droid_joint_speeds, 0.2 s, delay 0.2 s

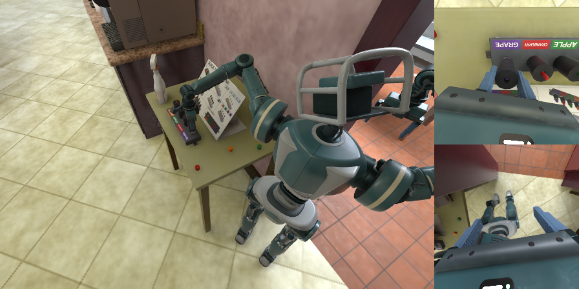R joints 133 43 -85 118 -45 103 -98, 279 -139 360, -1 0 -100, 0 -100 0, 110. L joints 110 50 85 110 81 76 168, -42 599 108, 0 0 -100, 54 84 0, 42. Torso joints 494. Base. Camera -536 -18 907, 47 41 -78, 66 -75 1

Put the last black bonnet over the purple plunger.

[0.00, 0.00, 0.00, 0.00, 0.00, 0.00, 0.00, 0.00, 0.00, 0.01, 0.03, 0.00, 0.01, -0.03, 0.00, 0.66, 0.000, 0.000, 0.000, 0.00]
